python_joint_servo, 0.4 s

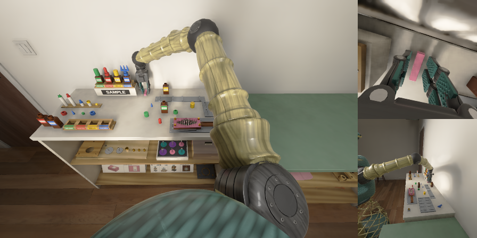R joints 115 35 33 66 -51 -64 53, 920 -444 24, 1 0 -100, -66 -75 0, 34. Torso joints 591. Base. Head -42 45. Camera 111 -55 592, 52 -47 -71, -67 -75 0
arm.servo_j([2.004, 0.613, 0.581, 1.161, -0.898, -1.112, 0.927])
arm.gripper.move(0.034)
torso.move(0.591)
base.move(0.000, 0.000, 0.000)
head.move(-0.728, 0.791)

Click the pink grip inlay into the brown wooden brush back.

arm.servo_j([2.006, 0.618, 0.583, 1.164, -0.896, -1.108, 0.925])
arm.gripper.move(0.006)
